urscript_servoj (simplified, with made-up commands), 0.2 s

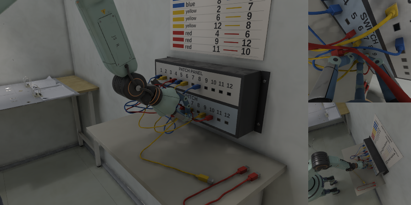R joints 2 37 116 0 -38 61, 632 -21 125, 85 -3 -53, 24 -87 42, 4, tips 0 -14 146, 2 1 145, -12 8 146. Torso joints 284. Base. Camera 126 -531 414, 55 76 -34, 80 -59 -3
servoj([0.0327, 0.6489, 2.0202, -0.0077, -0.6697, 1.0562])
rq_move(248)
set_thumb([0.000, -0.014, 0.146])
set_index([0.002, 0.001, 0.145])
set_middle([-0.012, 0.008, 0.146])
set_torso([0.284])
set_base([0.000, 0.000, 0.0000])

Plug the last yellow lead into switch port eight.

servoj([0.0336, 0.6614, 1.9953, -0.0094, -0.6589, 1.0573])
rq_move(255)
set_thumb([0.000, -0.008, 0.143])
set_index([-0.003, -0.002, 0.142])
set_middle([-0.004, 0.002, 0.142])
set_base([0.000, 0.000, -0.0002])
